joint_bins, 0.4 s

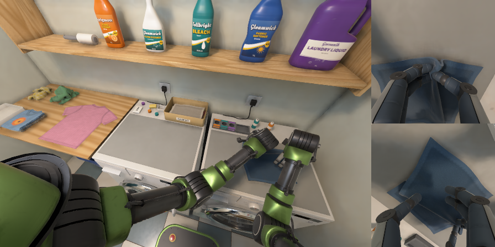R joints 12 19 113 -14 -94 -164, 569 -358 75, 0 -1 -100, -83 56 0, 46, tips 0 -32 146, 12 31 147, -12 31 147. L joints -44 40 69 -27 -79 -136, 590 -207 34, 0 -3 -100, 100 2 0, 0, tips 0 6 141, 12 -9 144, -12 -9 144. Torso joints 550. Base. Camera 111 19 706, 66 19 -73, 27 -96 0

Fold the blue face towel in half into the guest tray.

111 126 132 128 127 129 93 128 128 128 128 128 128 128 128 128 137 113 154 131 120 116 0 128 128 128 128 128 128 128 128 128 128 128 128 128
